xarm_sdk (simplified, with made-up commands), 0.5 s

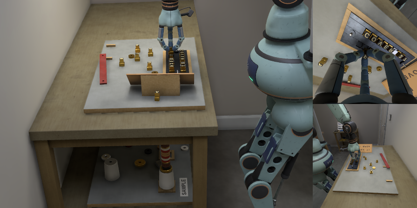R 394 -58 79, 1 1 -100, -3 100 0, 11, tips 0 -12 146, 12 7 147, -13 7 147. Base. Camera 390 1538 722, 4 -87 -49, -100 -2 -4
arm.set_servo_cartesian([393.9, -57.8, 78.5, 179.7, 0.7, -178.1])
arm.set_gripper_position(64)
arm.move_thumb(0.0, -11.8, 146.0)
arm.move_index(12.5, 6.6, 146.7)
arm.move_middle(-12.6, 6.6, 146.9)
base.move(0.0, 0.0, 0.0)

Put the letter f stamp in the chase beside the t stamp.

arm.set_servo_cartesian([394.3, -57.9, 66.5, 180.0, 0.6, -178.1])
arm.set_gripper_position(0)
arm.move_thumb(0.0, -9.7, 144.7)
arm.move_index(4.5, 5.0, 143.6)
arm.move_middle(-3.8, 5.0, 142.9)
